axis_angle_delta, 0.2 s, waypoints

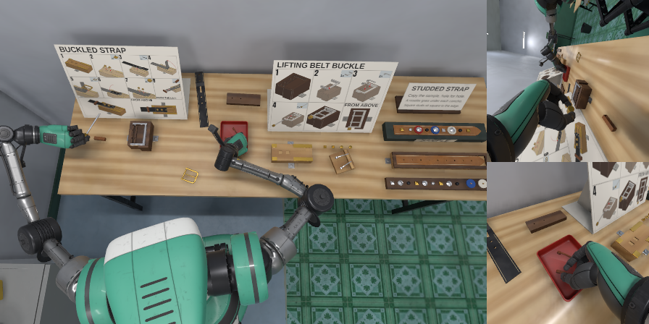R 542 -209 25, 37 32 -87, 41 -90 -15, 0, tips 15 38 125, 16 58 125, 7 44 66, -10 41 59, -21 40 54. L 601 300 132, 45 -43 -78, 51 84 -17, 3, tips 15 -35 124, 16 -60 124, 6 -45 62, -10 -43 56, -22 -42 51. Base. Camera 121 -187 1149, 28 -5 -96, -16 -99 1

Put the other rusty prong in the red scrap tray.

right position: 0.0 0.0 0.1; gripper: 0.7; thumb: 0.0 -0.6 0.0; index: -0.1 0.4 0.0; middle: 0.0 0.1 0.3; ring: 0.0 0.0 0.2; little: 0.0 -0.1 0.2
left position: 0.0 0.0 0.1; rotation: -0.26 -0.07 0.96 0.3; gripper: 0.0; thumb: 0.2 -1.4 -0.4; index: 0.2 1.3 -0.5; middle: 0.0 0.0 0.1; ring: 0.0 0.0 0.0; little: 0.0 0.0 0.0
base: 0.0 0.0 0.0
